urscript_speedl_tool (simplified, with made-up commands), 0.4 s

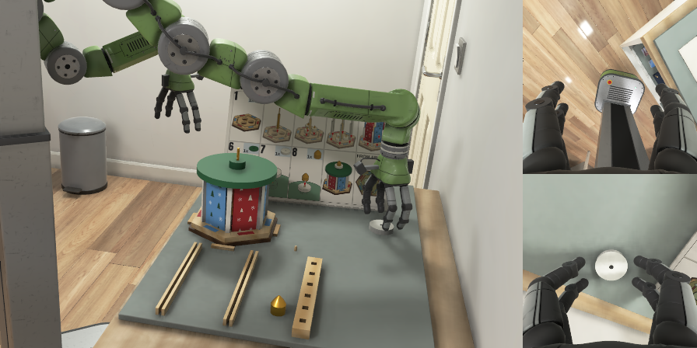R 322 606 1300, 0 100 -1, -33 0 94, 69, tips 19 -43 147, 18 42 147, -18 43 147, -18 -43 147. L -202 534 1695, 0 100 0, 65 0 -76, 126, tips 18 74 147, 18 -74 147, -18 -74 147, -18 74 147. Base. Camera 657, 3 37 93, 100 -7 0

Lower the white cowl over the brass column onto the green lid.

right: speedl(in_tool([0.001, 0.006, 0.052, 0.00, 0.00, 0.00]), a=5)
right: rq_move(171)
right: set_thumb([0.000, 0.037, 0.000])
right: set_index([0.000, -0.037, 0.000])
right: set_middle([0.000, -0.037, 0.000])
right: set_ring([0.000, 0.037, 0.000])
left: speedl(in_tool([0.000, 0.000, 0.000, 0.00, 0.00, 0.00]), a=5)
left: rq_move(0)
left: set_thumb([0.000, 0.000, 0.000])
left: set_index([0.000, 0.000, 0.000])
left: set_middle([0.000, 0.000, 0.000])
left: set_ring([0.000, 0.000, 0.000])
set_base([0.000, 0.000, 0.000])
